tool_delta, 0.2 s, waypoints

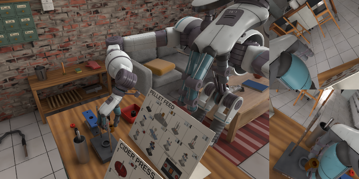R -138 657 761, 1 100 0, -84 1 -54, 22, tips 21 35 153, 34 77 155, 8 78 154. L 150 217 369, 0 100 0, 76 0 65, 119, tips 21 14 152, 30 -130 154, 6 -130 154. Base. Camera 793, -2 51 86, 100 3 0

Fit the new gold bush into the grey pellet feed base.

R499525530499500501485t502514497i499492498m500494498 L500500500500500500500 B500500500
